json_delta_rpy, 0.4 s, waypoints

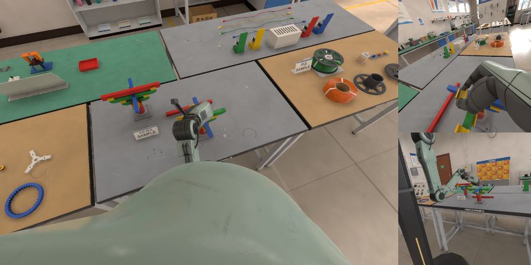R 595 123 217, 55 44 -71, 61 -79 -2, 14, tips 21 33 149, 21 76 151, 8 55 75, -13 51 67. Base. Head 10 60. Camera 96 12 870, 49 9 -86, 17 -98 0

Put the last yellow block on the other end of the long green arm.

{"arm": {"position": {"x": 32.4, "y": -90.1, "z": -10.0}, "rotation": {"roll": -0.2, "pitch": 0.0, "yaw": -4.8}, "grip": 0.00, "thumb": {"thumb_x": 1.2, "thumb_y": 11.9, "thumb_z": -2.5}, "index": {"index_x": 1.4, "index_y": -11.5, "index_z": -3.1}, "middle": {"middle_x": 0.0, "middle_y": -0.4, "middle_z": 0.5}, "ring": {"ring_x": 0.0, "ring_y": 0.0, "ring_z": -0.1}}}
